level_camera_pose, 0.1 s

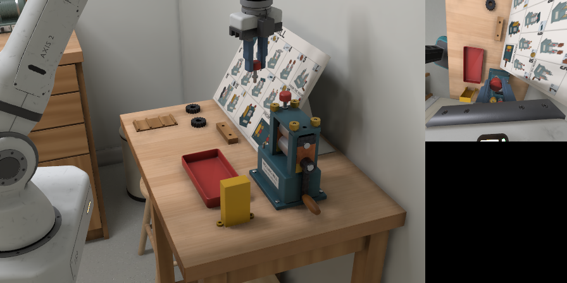R 85 439 1124, 0 100 0, 84 0 55, 24. Base. Camera 1551, -1 49 87, 100 3 0
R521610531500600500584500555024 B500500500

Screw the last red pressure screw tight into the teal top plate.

R527604519499600500565500576001
